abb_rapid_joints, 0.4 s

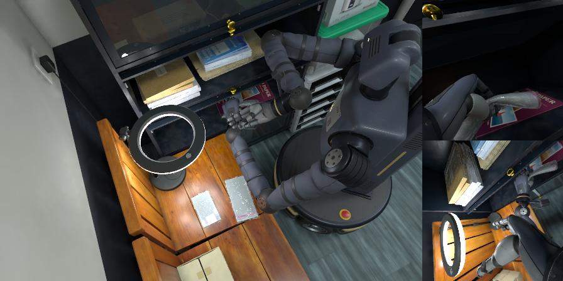R joints 92 -1 -79 121 38 -104 -145, 430 162 740, 63 77 -12, 48 -50 -72, 96, tips 15 -12 123, 21 106 124, 4 106 125, -13 107 122, -28 104 102. L joints 32 19 -53 89 96 -25 -40, 514 -115 456, 5 -74 -67, -50 56 -66, 0, tips 15 -33 124, 16 -53 126, 6 -43 73, -10 -41 64, -21 -39 58. Torso joints 264. Camera 263 646 1552, 24 -42 -87, -93 -35 -9
T_ROB_R: MoveAbsJ [92.2,-1.4,-78.9,120.9,38.5,-104.0,-144.9], vmax, fine, tool0;
T_ROB_R: g_MoveTo 96.0;
T_ROB_R: Set_thumb [15.0,-12.1,123.1];
T_ROB_R: Set_index [21.1,105.7,124.2];
T_ROB_R: Set_middle [4.0,106.4,125.3];
T_ROB_R: Set_ring [-12.5,106.7,121.6];
T_ROB_R: Set_little [-28.1,104.4,102.2];
T_ROB_L: MoveAbsJ [32.4,19.0,-52.8,88.5,96.1,-25.2,-40.1], vmax, fine, tool0;
T_ROB_L: g_MoveTo 0.2;
T_ROB_L: Set_thumb [14.9,-32.8,124.5];
T_ROB_L: Set_index [16.4,-52.7,125.7];
T_ROB_L: Set_middle [6.2,-43.4,73.1];
T_ROB_L: Set_ring [-10.1,-40.8,64.3];
T_ROB_L: Set_little [-21.4,-39.5,58.2];
Set_torso [264.0];

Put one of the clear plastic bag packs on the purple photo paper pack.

T_ROB_R: MoveAbsJ [92.1,-1.4,-79.0,120.9,38.4,-104.0,-144.9], vmax, fine, tool0;
T_ROB_R: Set_thumb [14.9,-12.0,123.1];
T_ROB_R: Set_index [21.1,105.6,124.3];
T_ROB_R: Set_ring [-12.6,106.7,121.6];
T_ROB_L: MoveAbsJ [39.7,17.2,-61.5,88.3,69.0,-24.3,-6.8], vmax, fine, tool0;
T_ROB_L: g_MoveTo 0.0;
T_ROB_L: Set_thumb [15.4,-37.3,123.6];
T_ROB_L: Set_index [16.3,-51.6,124.6];
T_ROB_L: Set_middle [6.2,-43.0,73.0];
T_ROB_L: Set_ring [-10.1,-40.8,63.7];
T_ROB_L: Set_little [-21.5,-39.3,58.0];
